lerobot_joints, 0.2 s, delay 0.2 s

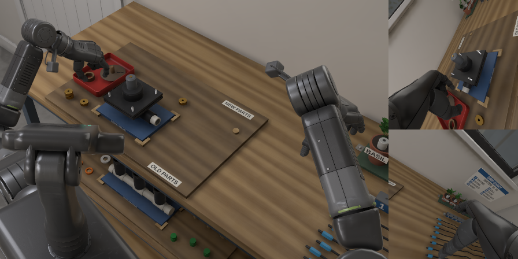R joints 117 27 -76 85 -103 96 -124, 543 -99 331, 0 0 -100, 100 0 0, 96, tips 15 -12 123, 21 106 124, 4 106 125, -13 107 122, -28 104 102. L joints 4 63 43 94 79 -91 -40, 385 585 135, 15 14 -98, -90 44 -8, 26, tips 15 -18 124, 15 -75 126, 7 -44 74, -10 -40 66, -22 -39 59. Torso joints 256. Base. Camera -90 -452 1061, 44 53 -72, 77 -64 0
{"right_j1.pos": 116.8, "right_j2.pos": 27.1, "right_j3.pos": -76.0, "right_j4.pos": 85.3, "right_j5.pos": -103.4, "right_j6.pos": 96.0, "right_j7.pos": -124.0, "right_grip.pos": 100, "right_thumb_x.pos": 15.0, "right_thumb_y.pos": -12.0, "right_thumb_z.pos": 123.1, "right_index_x.pos": 21.1, "right_index_y.pos": 105.6, "right_index_z.pos": 124.2, "right_middle_x.pos": 4.0, "right_middle_y.pos": 106.3, "right_middle_z.pos": 125.3, "right_ring_x.pos": -12.5, "right_ring_y.pos": 106.7, "right_ring_z.pos": 121.6, "right_little_x.pos": -28.1, "right_little_y.pos": 104.4, "right_little_z.pos": 102.2, "left_j1.pos": 4.2, "left_j2.pos": 63.3, "left_j3.pos": 42.8, "left_j4.pos": 93.7, "left_j5.pos": 78.8, "left_j6.pos": -91.4, "left_j7.pos": -40.3, "left_grip.pos": 27, "left_thumb_x.pos": 15.1, "left_thumb_y.pos": -18.3, "left_thumb_z.pos": 124.5, "left_index_x.pos": 15.0, "left_index_y.pos": -75.4, "left_index_z.pos": 125.7, "left_middle_x.pos": 6.6, "left_middle_y.pos": -43.9, "left_middle_z.pos": 73.9, "left_ring_x.pos": -10.2, "left_ring_y.pos": -40.0, "left_ring_z.pos": 66.0, "left_little_x.pos": -21.8, "left_little_y.pos": -38.7, "left_little_z.pos": 59.4, "t1.pos": 255.6, "forward.pos": 0.0, "left.pos": 0.0, "turn_left.pos": 0.0}

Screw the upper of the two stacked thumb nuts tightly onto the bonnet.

{"right_j1.pos": 116.8, "right_j2.pos": 27.1, "right_j3.pos": -76.0, "right_j4.pos": 85.4, "right_j5.pos": -103.4, "right_j6.pos": 96.0, "right_j7.pos": -124.0, "right_grip.pos": 100, "right_thumb_x.pos": 14.9, "right_thumb_y.pos": -12.0, "right_thumb_z.pos": 123.1, "right_index_x.pos": 21.1, "right_index_y.pos": 105.6, "right_index_z.pos": 124.3, "right_middle_x.pos": 3.9, "right_middle_y.pos": 106.3, "right_middle_z.pos": 125.3, "right_ring_x.pos": -12.6, "right_ring_y.pos": 106.7, "right_ring_z.pos": 121.6, "right_little_x.pos": -28.2, "right_little_y.pos": 104.3, "right_little_z.pos": 102.2, "left_j1.pos": 2.3, "left_j2.pos": 65.4, "left_j3.pos": 46.7, "left_j4.pos": 69.3, "left_j5.pos": 88.6, "left_j6.pos": -101.4, "left_j7.pos": -93.8, "left_grip.pos": 28, "left_thumb_x.pos": 15.2, "left_thumb_y.pos": -17.7, "left_thumb_z.pos": 124.5, "left_index_x.pos": 15.0, "left_index_y.pos": -75.3, "left_index_z.pos": 125.7, "left_middle_x.pos": 6.6, "left_middle_y.pos": -43.9, "left_middle_z.pos": 74.0, "left_ring_x.pos": -10.3, "left_ring_y.pos": -40.0, "left_ring_z.pos": 65.8, "left_little_x.pos": -21.3, "left_little_y.pos": -39.2, "left_little_z.pos": 59.1, "t1.pos": 255.6, "forward.pos": 0.1, "left.pos": 0.0, "turn_left.pos": 0.0}
